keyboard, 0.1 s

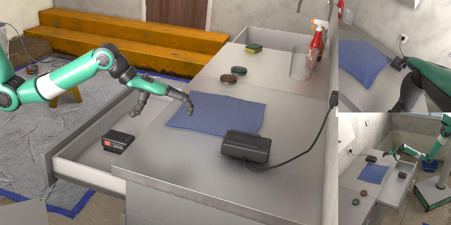R 3 586 1049, 23 97 -1, 95 -23 -21, 119, tips 21 -42 132, 30 158 132, 6 159 132. Camera 815, 2 48 88, 100 -5 0

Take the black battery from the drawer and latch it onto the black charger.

> a16 f9 w15 i1 e1 thumb 0 -1 -1
